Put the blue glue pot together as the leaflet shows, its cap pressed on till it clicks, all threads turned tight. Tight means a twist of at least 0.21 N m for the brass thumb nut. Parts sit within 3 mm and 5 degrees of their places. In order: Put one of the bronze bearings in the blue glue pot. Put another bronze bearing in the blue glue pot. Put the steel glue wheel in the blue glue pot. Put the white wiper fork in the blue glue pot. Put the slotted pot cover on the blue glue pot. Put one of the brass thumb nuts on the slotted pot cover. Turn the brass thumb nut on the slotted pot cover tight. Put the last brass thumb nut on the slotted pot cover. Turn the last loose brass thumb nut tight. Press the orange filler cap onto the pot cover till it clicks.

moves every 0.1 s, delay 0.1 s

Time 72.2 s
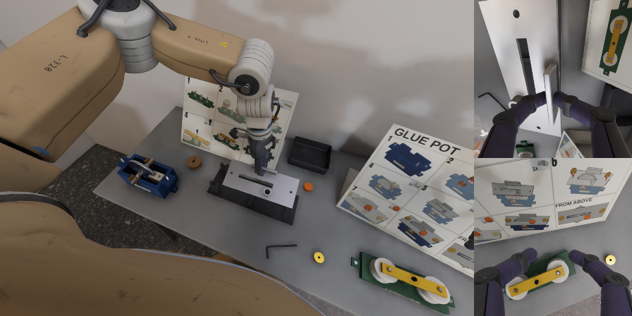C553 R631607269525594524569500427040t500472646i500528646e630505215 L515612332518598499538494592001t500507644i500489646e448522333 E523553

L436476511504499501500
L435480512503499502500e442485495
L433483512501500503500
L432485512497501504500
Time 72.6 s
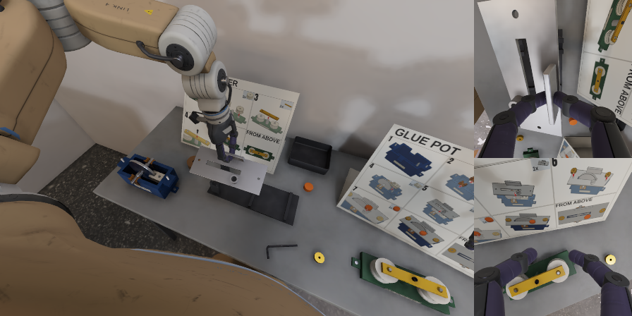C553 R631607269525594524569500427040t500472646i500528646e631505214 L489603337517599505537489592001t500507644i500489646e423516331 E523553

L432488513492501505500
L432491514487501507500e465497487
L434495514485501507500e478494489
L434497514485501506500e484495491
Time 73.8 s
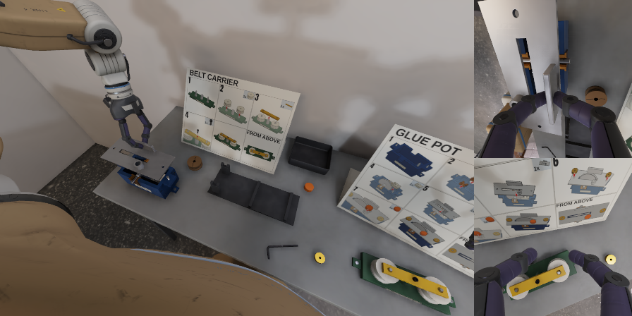C553 R631607269525594524569500427040t500472646i500528646e631505214 L425610350507595471539524589001t500507644i500489646e400521324 E523553

hold
L500498498
L500499498
L500502498498500500500
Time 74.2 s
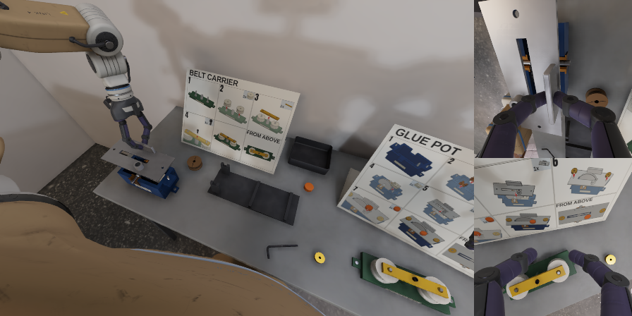C553 R631607269525594524569500427040t500472646i500528646e631505215 L425610350506596471539524589001t500507644i500489646e400522324 E523553

L501507498496500501500
L501513498496500501500
L501517498
L500515498499500500500
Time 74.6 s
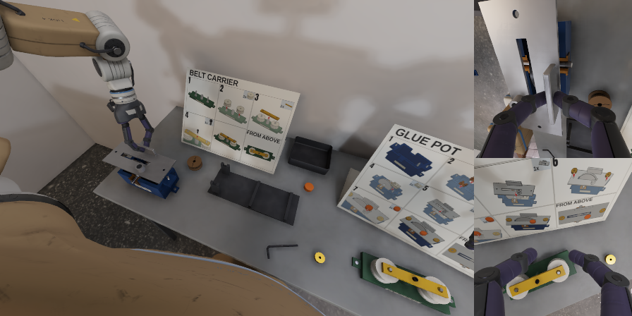C553 R631607269525594524569500427040t500472646i500528646e631505215 L425615349506594467539528588001t500507644i500489646e404525327 E523553

L500510498
L500504499
hold
hold
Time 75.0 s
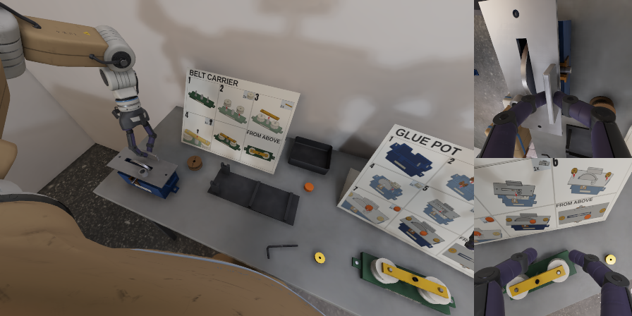C553 R631607269525594524569500427040t500472646i500528646e631505214 L425619349506594467539529588001t500507644i500489646e404527327 E523553

Lt500477487i500542468
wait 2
L501498498
hold
L501498498
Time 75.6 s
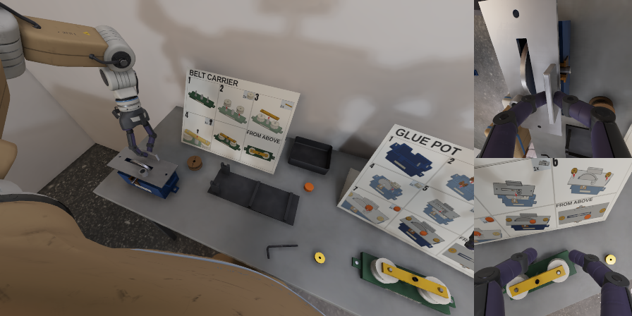C553 R631607269525594524569500427040t500472646i500528646e631505215 L425619349506594467539528588001t500507644i500489646e404527327 E523553

hold
hold
hold
hold
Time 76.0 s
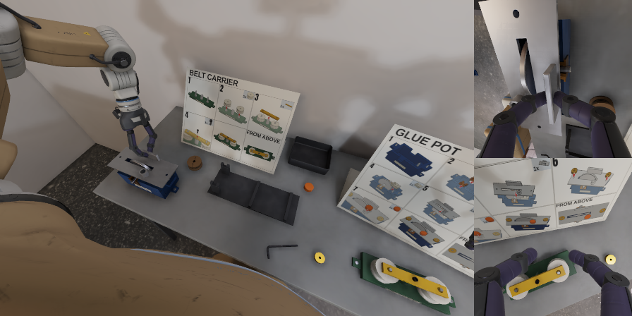C553 R631607269525594524569500427040t500472646i500528646e631505215 L425619349506594467539528588001t500507644i500489646e404527327 E523553

hold
L499500498501500500500
L499502498
L500503499
